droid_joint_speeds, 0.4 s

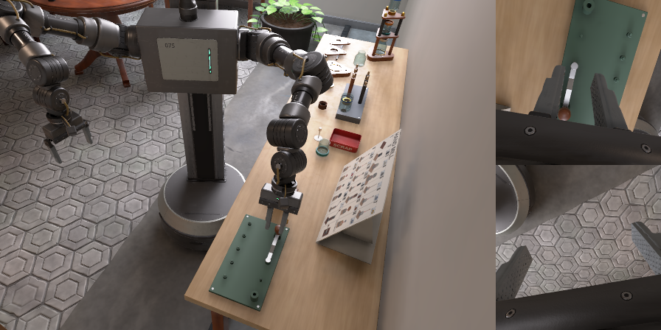R joints -47 136 40 119 -61 18 100, 459 -358 961, 0 0 -100, 83 -56 0, 110. L joints 107 26 -124 63 -53 18 -66, 732 307 934, 32 -11 -94, -33 -94 0, 30. Torso joints 677. Base. Camera 1318 207 1764, -71 2 -70, -1 100 3

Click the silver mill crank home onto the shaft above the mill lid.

[-0.02, 0.01, 0.00, -0.03, 0.00, 0.01, -0.01, 0.00, -0.16, -0.02, 0.00, -0.07, 0.10, -0.06, -0.01, 0.73, 0.000, 0.000, 0.000, 0.000]
